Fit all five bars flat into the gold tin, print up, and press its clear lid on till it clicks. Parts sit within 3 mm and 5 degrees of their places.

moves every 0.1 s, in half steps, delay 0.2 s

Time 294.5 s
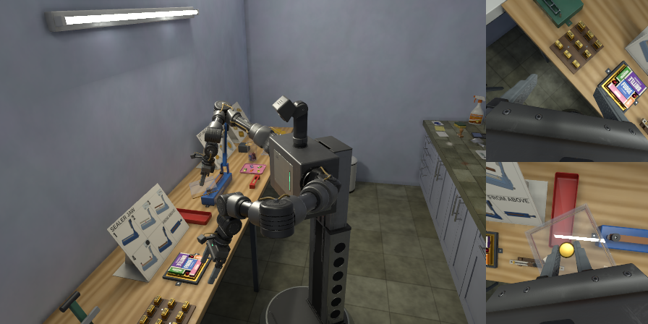C524 R430710654465594501494497600027e462624710 L452715490454588484468500595109e517635455

R513502376494464499500e455500415
R507502375494464499500e459506416
R499504374494464501500
R492504379493466503500
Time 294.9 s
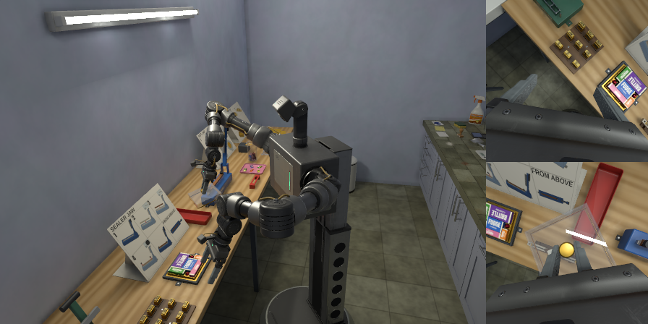C524 R434710631467594490470500595027e453620693 L452715490454588484468500595109e517635455

R486504378493466503500
R479506381495468505500
R475508382495468505500e479516421
R471512382493468507500e482520424
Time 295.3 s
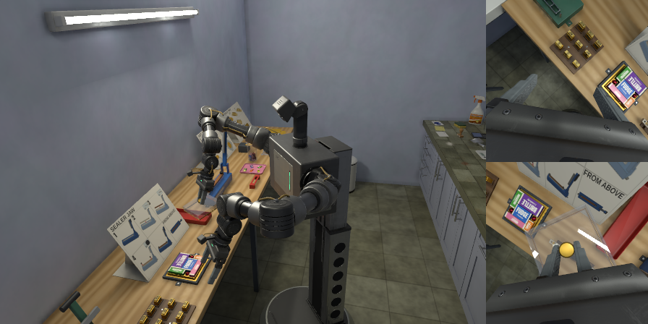C524 R433711606470593479448503585027e446622676 L452715490454588484468500595109e517635455

R469516385493470507500
R470524388493470507500
R472530390492470509500
R471544394492472509500
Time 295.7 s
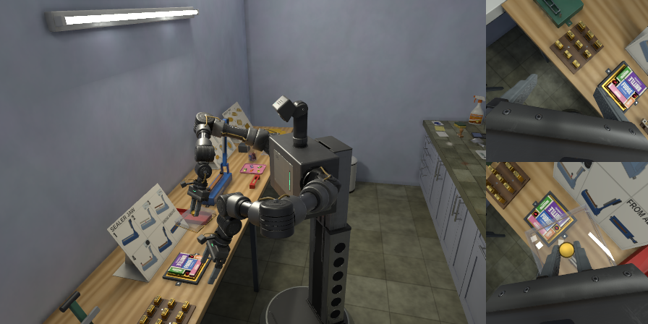C524 R427713582473591470431503572027e442627660 L452715490454588484468500595109e517635455

R474556400494474509500
R476574413494478509500e495560432
R482586428495482507500
R486592453495488505500
